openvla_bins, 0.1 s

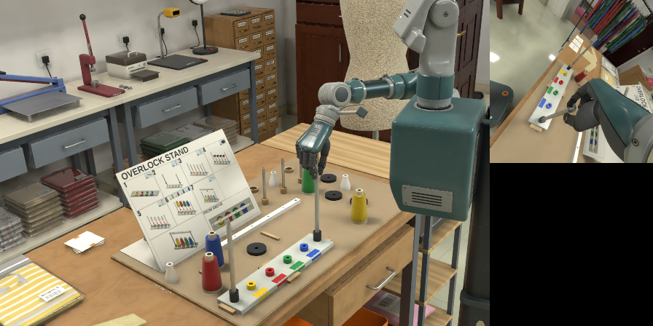R 198 28 1645, 5 91 40, -67 33 -66, 7, tips 14 31 124, 17 60 125, 7 45 70, -10 41 62, -21 40 56. Base. Camera 941, -6 -91 -40

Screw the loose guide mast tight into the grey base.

128 128 128 128 128 128 0 126 130 128 130 126 128 128 128 128 128 128 128 128 128 128 128 128 128
